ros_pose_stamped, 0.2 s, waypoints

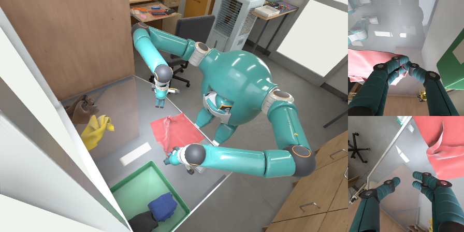R 387 -203 932, -18 -21 -96, 70 66 -28, 26, tips 0 -21 145, 12 22 146, -12 21 147. L 542 46 868, -5 -44 -90, 100 -8 -1, 0, tips 0 3 145, 12 -2 146, -12 -5 147. Base. Camera 814 228 1574, -50 -38 -78, -71 69 12
right_pose: {position: {x: 0.3866, y: -0.2029, z: 0.9320}, orientation: {x: -0.390, y: -0.910, z: 0.136, w: 0.043}}
right_gripper: {position: 0.0256}
right_thumb: {thumb_x: 0.0000, thumb_y: -0.0210, thumb_z: 0.1450}
right_index: {index_x: 0.0115, index_y: 0.0220, index_z: 0.1463}
right_middle: {middle_x: -0.0115, middle_y: 0.0214, middle_z: 0.1466}
left_pose: {position: {x: 0.5418, y: 0.0458, z: 0.8683}, orientation: {x: 0.716, y: 0.661, z: -0.171, w: 0.148}}
left_gripper: {position: 0.0000}
left_thumb: {thumb_x: 0.0000, thumb_y: 0.0031, thumb_z: 0.1449}
left_index: {index_x: 0.0115, index_y: -0.0022, index_z: 0.1462}
left_middle: {middle_x: -0.0115, middle_y: -0.0048, middle_z: 0.1475}
base: {forward: 0.0000, left: 0.0000, turn_left: 0.000}

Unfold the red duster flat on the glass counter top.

right_pose: {position: {x: 0.4055, y: -0.1898, z: 0.9212}, orientation: {x: -0.509, y: -0.854, z: 0.105, w: 0.033}}
right_gripper: {position: 0.0145}
right_thumb: {thumb_x: 0.0000, thumb_y: -0.0145, thumb_z: 0.1439}
right_index: {index_x: 0.0115, index_y: 0.0154, index_z: 0.1443}
right_middle: {middle_x: -0.0115, middle_y: 0.0149, middle_z: 0.1446}
left_pose: {position: {x: 0.5420, y: 0.0458, z: 0.8678}, orientation: {x: 0.716, y: 0.661, z: -0.171, w: 0.148}}
left_thumb: {thumb_x: 0.0000, thumb_y: -0.0190, thumb_z: 0.1312}
left_index: {index_x: 0.0115, index_y: 0.0153, index_z: 0.1364}
left_middle: {middle_x: -0.0115, middle_y: 0.0157, middle_z: 0.1366}
base: {forward: 0.0000, left: 0.0001, turn_left: 0.000}
